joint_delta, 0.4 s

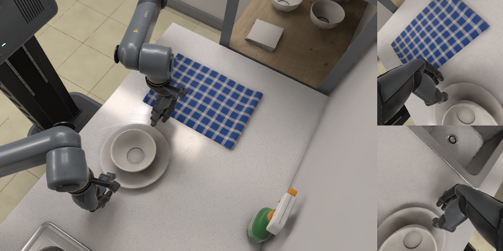R joints 41 55 -30 105 72 -106 131, 574 -230 58, -3 63 -78, 3 -77 -63, 31, tips 17 23 123, 26 71 125, 6 70 124, -15 70 121. L joints 68 39 -59 98 79 -96 157, 578 3 62, -1 -63 -78, -2 -78 63, 31, tips 17 -23 124, 26 -70 125, 6 -70 125, -15 -71 121. Torso joints 656. Camera 836 -314 848, -20 39 -90, 86 51 4

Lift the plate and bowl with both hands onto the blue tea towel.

R514512454502510537517501t500500500i500499500m500500500r500500500 L494485486492486513506499t500500500i500500500m500501500r500500500
